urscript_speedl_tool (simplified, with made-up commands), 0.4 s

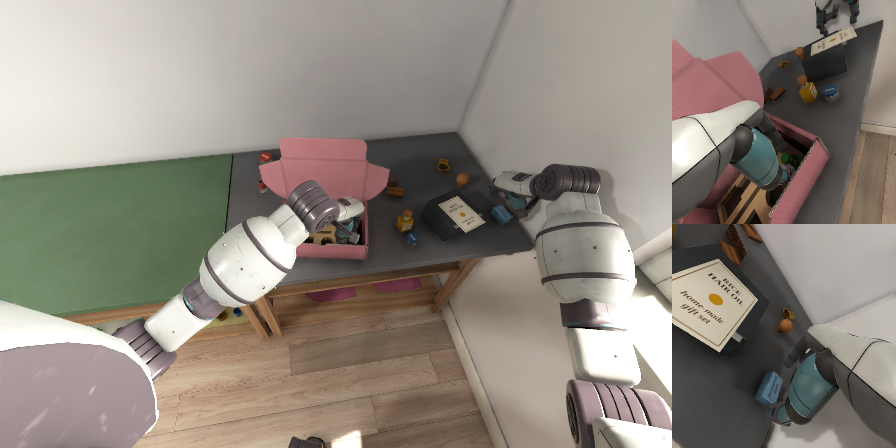R 515 655 575, 32 94 12, -34 0 94, 47, tips 22 12 153, 22 104 154, 8 55 93. L 33 661 469, 0 100 0, -53 0 -85, 12, tips 22 -35 153, 24 -80 155, 9 -55 86. Base. Camera 710, 0 79 61, 100 0 0

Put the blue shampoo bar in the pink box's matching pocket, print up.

right: speedl(in_tool([0.000, 0.000, 0.000, 0.00, 0.00, 0.00]), a=5)
right: rq_move(153)
right: set_thumb([0.000, 0.000, 0.000])
right: set_index([0.000, 0.000, 0.000])
right: set_middle([0.000, 0.000, 0.000])
left: speedl(in_tool([0.000, 0.000, -0.013, 0.00, 0.00, 0.00]), a=5)
left: rq_move(232)
left: set_thumb([0.000, 0.000, 0.000])
left: set_index([0.000, 0.000, 0.000])
left: set_middle([0.000, 0.003, 0.013])
set_base([0.000, 0.000, 0.000])
